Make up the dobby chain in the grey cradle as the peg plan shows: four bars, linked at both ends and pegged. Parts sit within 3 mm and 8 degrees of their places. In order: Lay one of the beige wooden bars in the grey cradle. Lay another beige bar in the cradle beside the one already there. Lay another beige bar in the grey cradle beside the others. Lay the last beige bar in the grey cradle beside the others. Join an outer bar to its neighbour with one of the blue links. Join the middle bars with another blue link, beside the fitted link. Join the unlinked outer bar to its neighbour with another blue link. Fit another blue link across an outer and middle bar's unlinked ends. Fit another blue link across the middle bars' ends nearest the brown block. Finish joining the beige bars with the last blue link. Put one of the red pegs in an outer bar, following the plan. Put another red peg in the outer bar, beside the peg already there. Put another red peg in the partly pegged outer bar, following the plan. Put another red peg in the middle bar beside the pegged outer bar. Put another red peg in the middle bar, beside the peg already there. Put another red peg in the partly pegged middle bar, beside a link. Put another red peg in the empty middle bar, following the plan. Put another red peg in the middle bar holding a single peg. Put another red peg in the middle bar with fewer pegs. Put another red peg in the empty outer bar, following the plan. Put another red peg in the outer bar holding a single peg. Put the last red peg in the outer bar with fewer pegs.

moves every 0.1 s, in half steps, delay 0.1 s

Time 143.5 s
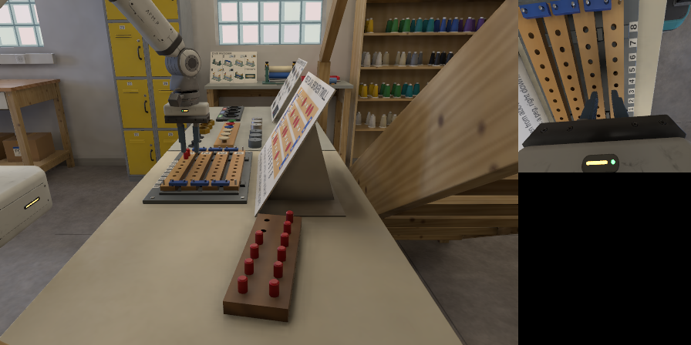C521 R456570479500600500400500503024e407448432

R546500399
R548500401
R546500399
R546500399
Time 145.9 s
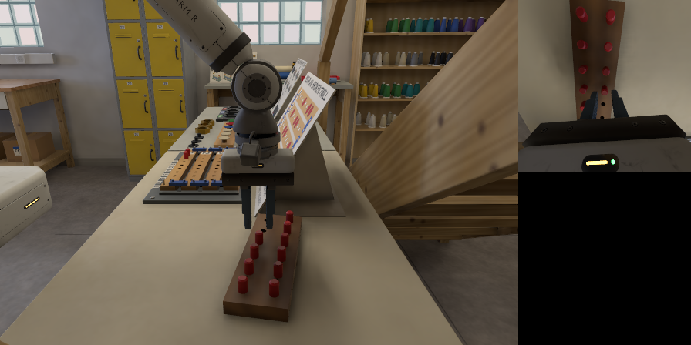C521 R500573382500600500400500503024e431452382

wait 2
R500514500
R501528498
R501534498
R500528500
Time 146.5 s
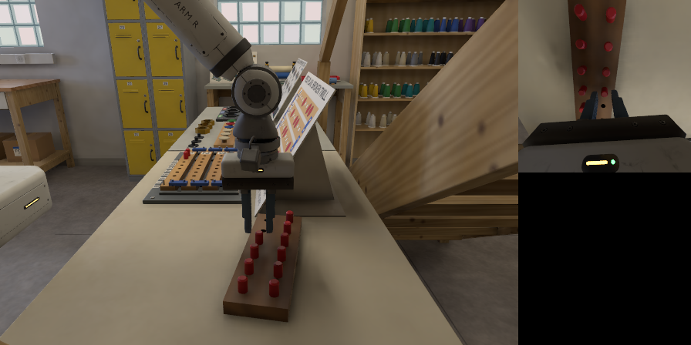C521 R500576382500600500400500503024e433453382

R497516500
hold
R500500500
R500500500500500500475
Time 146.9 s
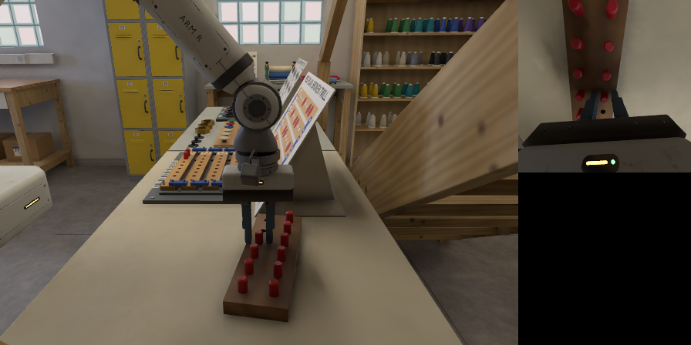C521 R500580382500600500400500503024e434455382

R500500500
hold
hold
hold
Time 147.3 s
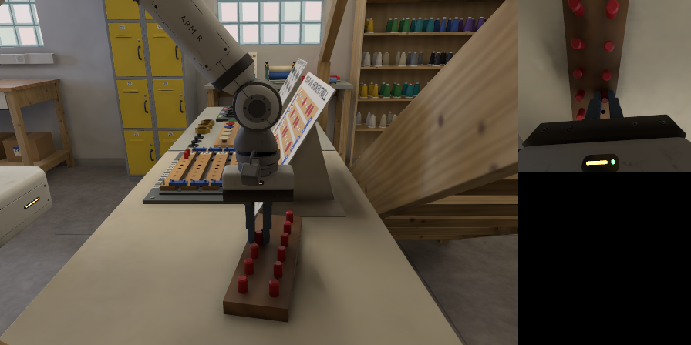C521 R500580382500600500400500503013e434455382

hold
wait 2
R500474500
R496448505
R481430528
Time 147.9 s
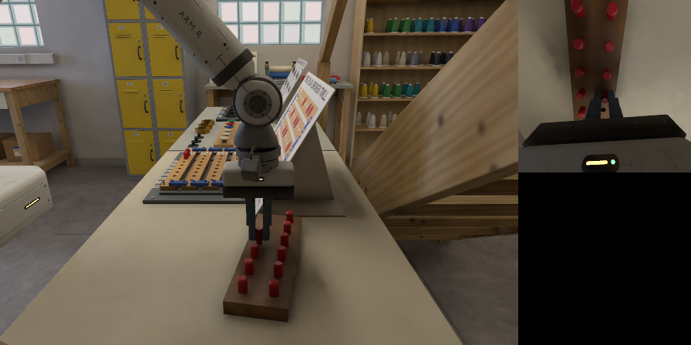C521 R500577382500600500400500503012e434454382

R465434556
R453454579
R443478592
R439492597
